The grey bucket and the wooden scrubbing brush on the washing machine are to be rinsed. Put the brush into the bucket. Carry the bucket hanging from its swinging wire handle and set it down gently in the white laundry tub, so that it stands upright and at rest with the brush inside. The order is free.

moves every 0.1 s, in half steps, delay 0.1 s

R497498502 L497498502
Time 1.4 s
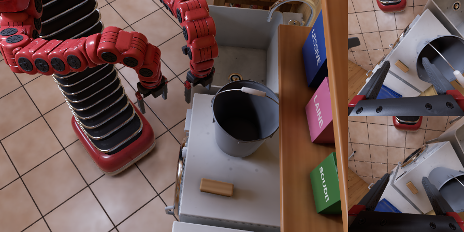C562 R479751397500600500579500561080e431689404 L518751408500600500579500561080e502688454

R495498499 L502498503498498501500
R491498492500502500500 L510498506495496503500
R484500481500506500500 L527500510489490504500
R477502469500510500500 L541502515482486508500
R468506456500512500500 L558504520475480512500e554516561
R456506445500516500500 L568504525470476515500
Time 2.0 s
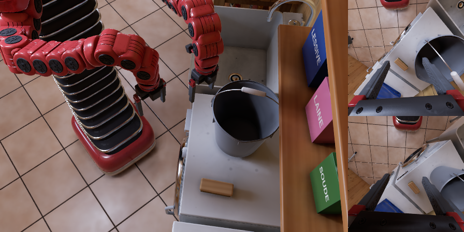C562 R477751394500600500581500558080e428689402 L523752409497600492575507566080e508691462

R447508433499518498500 L574502528468472516500
R440506429499520498500 L576502532466472517500
R434504427500520500500 L575502530465472516500
R431502429500522500500 L575504530465472516500
R429500430500522500500 L573504527465472516500
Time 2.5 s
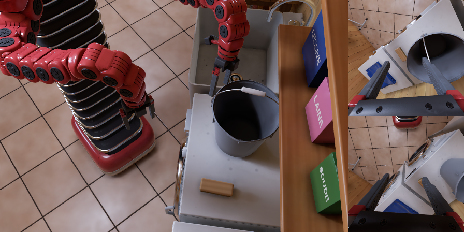C562 R465753379500600500589500546080e418692393 L540753415489594467558533574080e521700480

R428500431500522500500 L572506525465472516500
R426500437500522500500 L572502521465472516500
R425500439500520500500 L571502514464472514500
R429498446500520500500 L568500509466474513500
R436498454501516502500 L561504506466474513500e526520557
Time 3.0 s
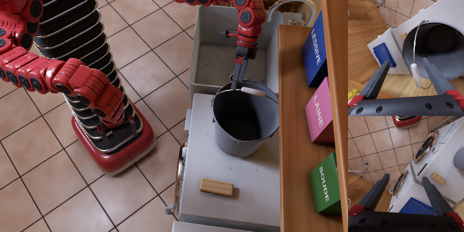C562 R450753364501600500595499531080e405692386 L556754420488580441537559572080e529713493

R446498462501514502500 L556502505469476511500e520520546
R455498471500512500500 L551500508473478509500e513532534
R464496477498510501500 L537500504478484506500
R472498484 L524500502486488504500
R482498489500504500500 L512500500492492502500
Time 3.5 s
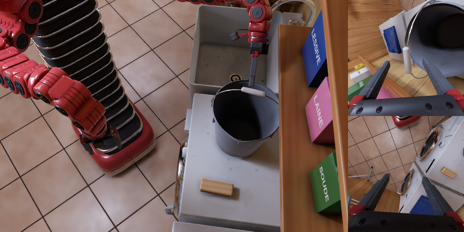C562 R440753356500600500598500521080e399691383 L568755421493565424521575563080e532719500

hold
R496498500 L498498501
hold
hold
hold
hold
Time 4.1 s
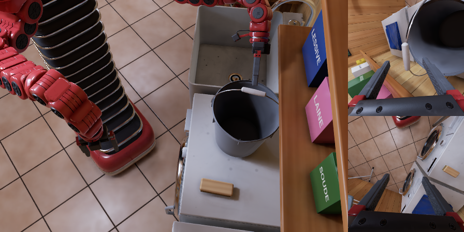C562 R439753355500600500598500520080e398692382 L569755420494563423519577561080e532721500

R497496502
R495496503 L494494501
hold
hold
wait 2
L496506493
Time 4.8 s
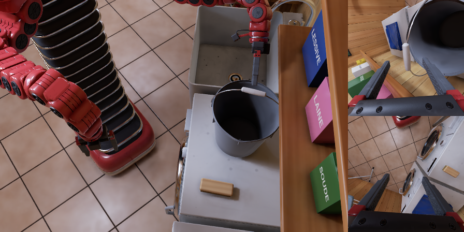C562 R439753355500600500598500520080e398692382 L569755420494563423519577561080e532721500

L494516482
L494528466
L494538455500500500470
L493542448
L491540449
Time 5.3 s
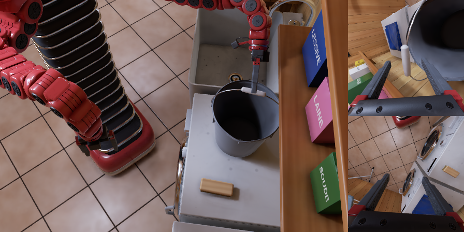C562 R439753355500600500598500520080e398692382 L569761413494563423519577561060e532722495

L494532457
L496522472
L497510488
L497502495
hold
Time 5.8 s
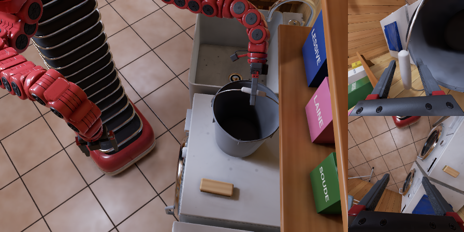C562 R439753355500600500598500520080e398692383 L568767407494563423519577561050e532723490

L496496500500500500460
L496498500500500500460
L497498499500500500460
L497498499500500500460
L497498502500500500473
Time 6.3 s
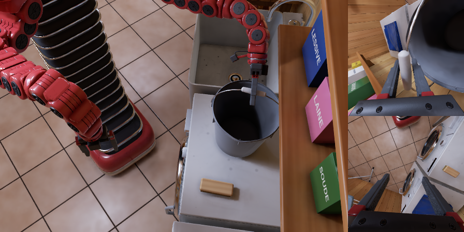C562 R439753355500600501598500520080e398692382 L568767406494563423519577561020e532723490

hold
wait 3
L497490502
L494480501
L491464501
L483452503
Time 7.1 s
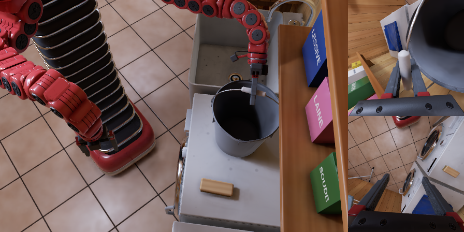C562 R439753355500600501598500520080e398692382 L568766406494563423519577562019e532722490

L476444507
L468448509
L467460507e485484511
L472474504
L481486504
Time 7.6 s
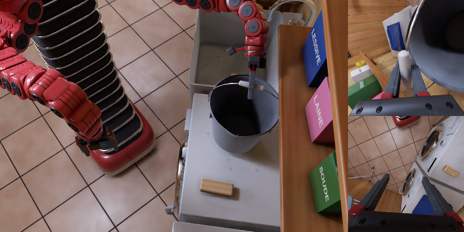C562 R439753355500600501598500520080e398692382 L563756407494563423519577562019e529718493

hold
hold
hold
hold
hold
hold
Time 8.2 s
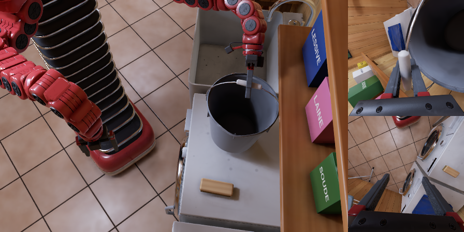C562 R439753355500600500598500520080e398692383 L562755407494563423519577561019e528718493

Le502508492
Le501522486
Le499538478
L497494499499500498500e495540475
Le496536477
L497496499e500530477
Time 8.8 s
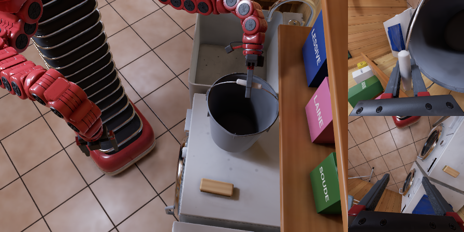C562 R439753355500600501598500520080e398692383 L562755407494563423519577561019e527725490

Le501526478
Le502522480
hold
hold
L497496502
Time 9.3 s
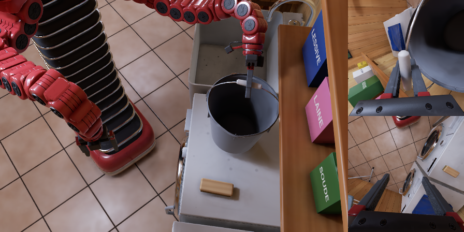C562 R439753355500600501598500520080e398692383 L562756407494563423519577561020e527730487

hold
hold
hold
L499494510500496500500
L500494521500494500500
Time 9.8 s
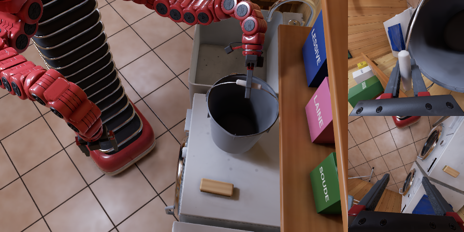C562 R439753355500600501598500520080e398692382 L562756408494563423519577561020e527730487

L503494537500488500500
L505494553500482500500
L506494573500476500500
L507496588500470500500
Re507498496 L511494607500464500500e481552567
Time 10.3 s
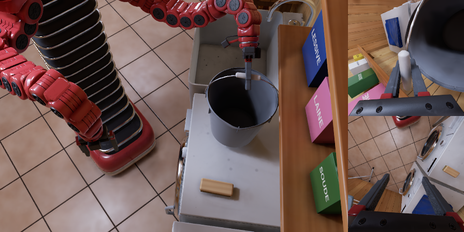C562 R439753355500600501598500520080e398692382 L564755420506563423509577563020e522739492

L512496620500460500500e483548591
L513494634502456499500e482538612
L510496640502456499500e475526623
L510494637500456500500e471512626
L512496639500456500500e466500629
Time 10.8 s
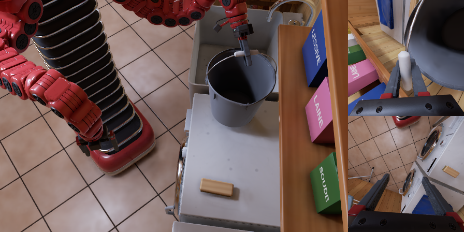C562 R439753355500600501598500520080e398692383 L567755448531563429489577563020e516747515

R496498500 L513494638500454500500e458488631
L512494639500456500500e453482622
L512494639498454501500e449484608
L511494642501454502500
L513492641500454500500
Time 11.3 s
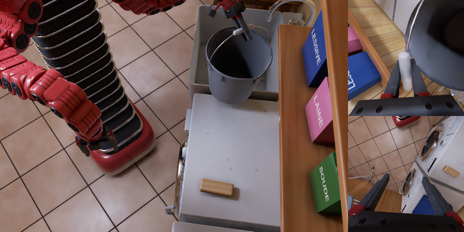C562 R439753355500600501598500520080e398692382 L570755478554563444467577555020e506745541

L514494643500454500500
L511496642500454500500e453494567
L509498638500456500500
L508508629500458500500
L508520618500462500500
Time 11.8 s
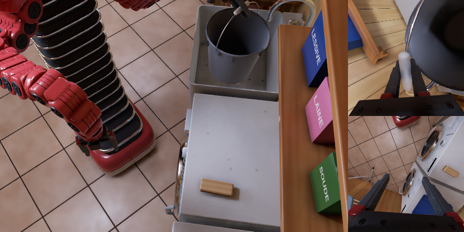C562 R439753355500600501598500520080e398692382 L572755508569563465451577541020e495743556

L505534596500468500500
L503548581500474500500
L500568560500480500500e460540507
L498584545500486500500e460552498
L496602528e460562491
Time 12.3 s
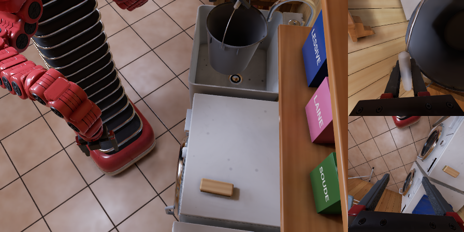C562 R439753355500600500598500520080e398692382 L574768525575563479444577530020e484749560

L496610516501496502500e464570482
L495616507e468570477
L495618503501498502500e472568475
L495616499
L493620500
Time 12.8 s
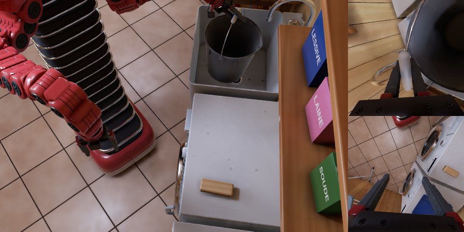C562 R439753355500600500598500520080e398692382 L574794527575563481443577529020e477764556

L496614500
L496618500
L497614499
L496614500
L496602500
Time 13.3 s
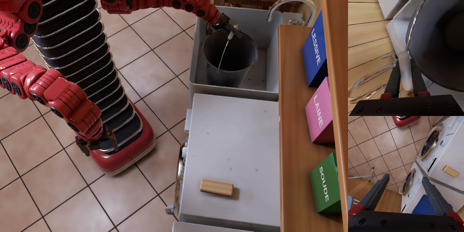C562 R439753355500600500598500520080e398692382 L574820527575563480443577529020e474776552

L496588500
L496574500
L496558498
L496542498e502526480
L496526498
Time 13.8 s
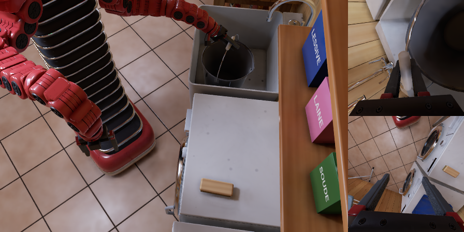C562 R439753355500600500598500520080e398692382 L574837527575563481443577530020e474784548

L496514500
hold
hold
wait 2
R497498502
hold
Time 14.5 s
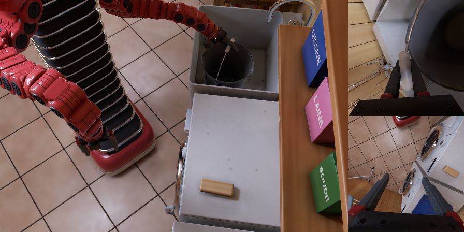C562 R439753355500600500598500520080e398692382 L574839527575563481443577529020e474785547

L498494501
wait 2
L498498501
L498502501
L498504501
L497506502
L497506502
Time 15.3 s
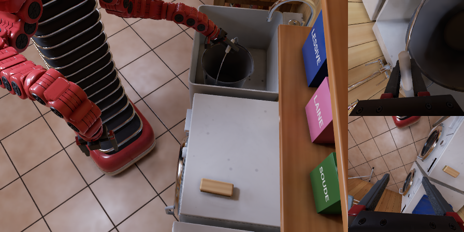C562 R439753355500600500598500520080e398692382 L574840527575563481443577529020e474786546

L497506499
L497506499
L497506499
L496508500
L498496501
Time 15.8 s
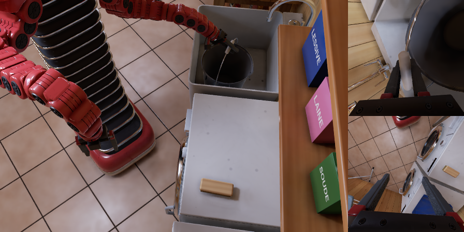C562 R438753355500600500598500520080e398692382 L574842527575563481443577530020e474787546

hold
hold
hold
hold
L497494502
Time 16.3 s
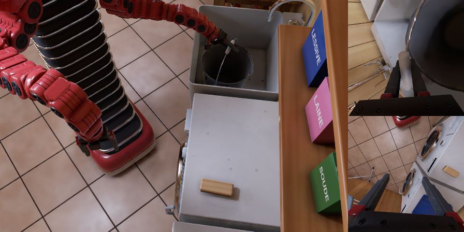C562 R439753355500600500598500520080e398692382 L574842527575563481443576530020e474786546

hold
L497498499
L497500499
hold
hold
L498496501
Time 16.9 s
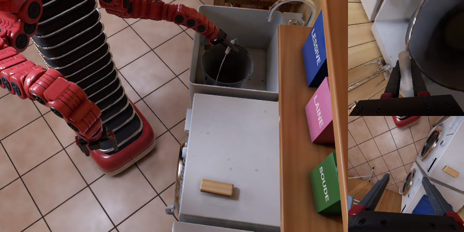C562 R439753355500600500598500520080e398692382 L574842527575563481443577530020e474786546

hold
hold
hold
hold
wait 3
L498498501500500500540
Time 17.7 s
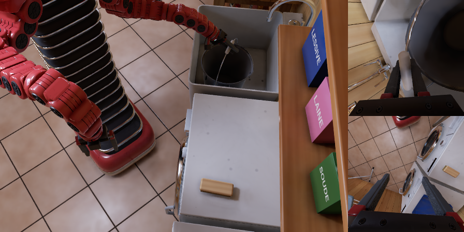C562 R439753355500600500598500520080e398692382 L574842527575563481443577530020e474786546

hold
hold
hold
hold
hold
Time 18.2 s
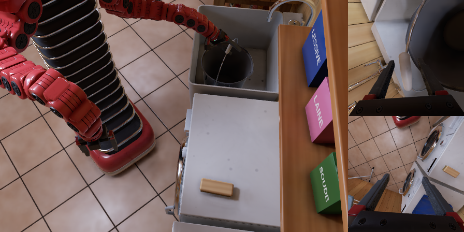C562 R438753355500600501598500520080e398692382 L574842527575563481443577530060e474786546

L497496502500500500520
L489490504
L476482507
L459466512499500498500
L439452515
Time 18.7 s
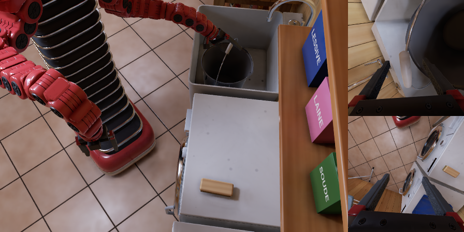C562 R439753355500600501598500520080e398692382 L571839528575563481443577530080e471785548

L430448506497502502500
L432450486493506504500e445472529
L443464454488508507500
L458474427483510510500
L476484396475508512500
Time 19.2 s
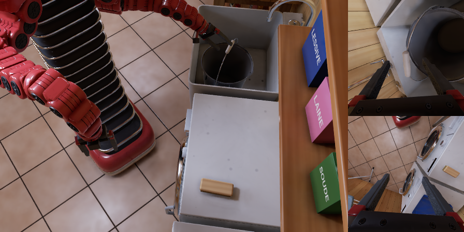C562 R438753355500600501598500520080e398692382 L558830523572565475441576527080e461780553

L493484372466506513500
L509484361459498510500e532538435
L521486361458494508500e530548420
L524490366456490505500
L522492371455490503500
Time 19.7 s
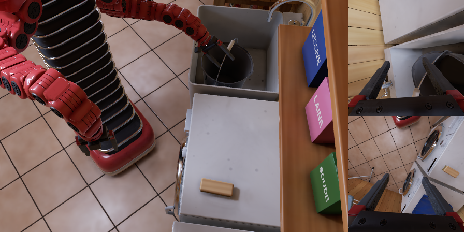C562 R439753355500600500598500520080e398692382 L560828494568560458436577505080e467787540

L516496377453490502500
L510498378452490500500
L496494377454490497500e483544415
L481486377456488491500e464544406
L469472372460488486500e450540397
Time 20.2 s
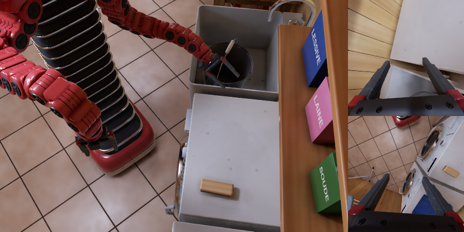C562 R439753355500600500598500520080e398692382 L562827466573542446437573473080e466797522

L461466370461488485500e445530393
L461462370462486487500e449520389
L465466372465486492500
L464470375465482500500
L463470380465480507500
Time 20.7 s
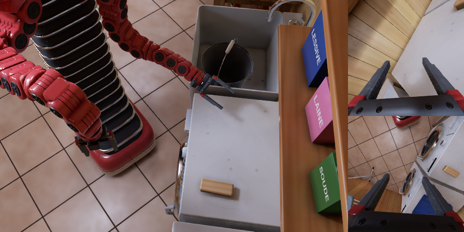C562 R438753355500600500598500520080e398692382 L555820437581521446447567447080e455800497

L459472390465478516500
L456474401471476522500
L452466405473474525500
L448454407476470526500e458410383
L445442402480472525500e470414404
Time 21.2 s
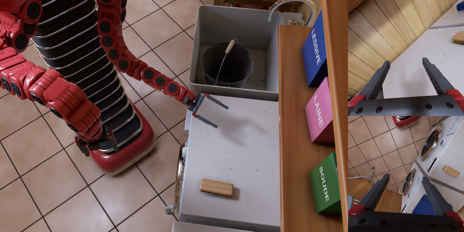C562 R438753355500600501598500520080e398692382 L545814414588522458452544424080e443786468

L446436404485476525500e482420421
L446432399487484526500e494422430
L454422402489488525500
L457418402488490528500
L455418406489492532500e528420440
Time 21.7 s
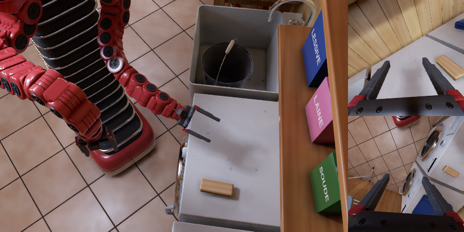C562 R438753355500600501598500520080e398691383 L535799392588536467457527414080e442768452

L450424411487494538500e532428440
L445432414486494543500e533432441
L445442417486492543500e544428440
L447450420486490543500e550428439
L453456428486488536500e549432441
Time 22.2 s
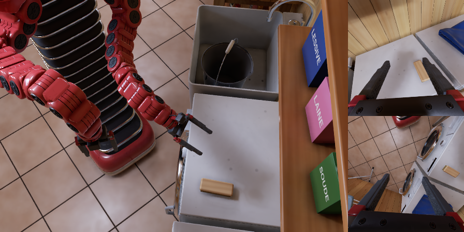C562 R438753355500600501598500520080e398691383 L524785373576557468458505409080e449753440

L460458435487488529500e548432444
L471466450489488520500e539442456
L479474468494490513500
L491480484495494507500
hold
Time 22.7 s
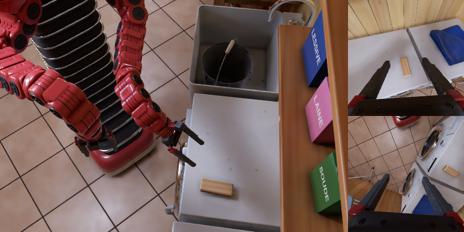C562 R438753355500600501598500520080e398691383 L518778362569565469466492406080e455741431

hold
L499498503
hold
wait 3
L501498506
hold
